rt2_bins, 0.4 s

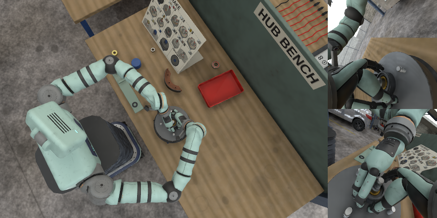R 529 -133 111, -24 6 -97, 18 98 2, 70, tips 12 -2 104, 20 81 106, 5 80 105. L 503 -128 112, 23 -3 -97, 19 98 2, 71, tips 13 2 104, 20 -81 105, 5 -81 105. Base. Camera 403 -234 1235, 10 16 -98, 86 -52 0

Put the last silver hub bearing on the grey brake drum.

0 128 119 168 128 128 128 32 128 128 128 128 128 128 128 128 128 127 137 168 128 128 128 31 128 128 128 128 128 128 128 128 128 128 128 128
